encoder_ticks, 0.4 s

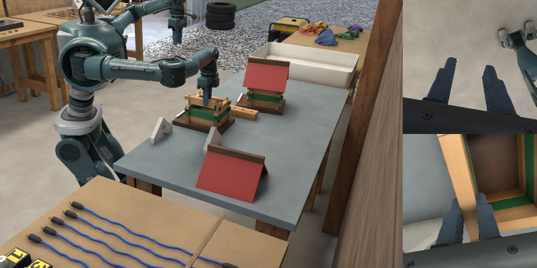R joints 91 18 -91 83 -89 89 95, 493 -41 131, -1 1 -100, 50 87 0, 17. L joints 121 76 -97 110 -75 109 6, 368 376 282, -1 0 -100, -50 -87 0, 35. Torso joints 428. Base. Camera 364 -1481 736, 7 88 -47, 100 -6 4
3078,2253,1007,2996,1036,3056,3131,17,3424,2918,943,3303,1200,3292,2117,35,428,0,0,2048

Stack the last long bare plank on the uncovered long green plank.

3069,2254,1002,2996,1028,3047,3129,0,3424,2918,943,3303,1200,3292,2117,35,428,0,0,2048
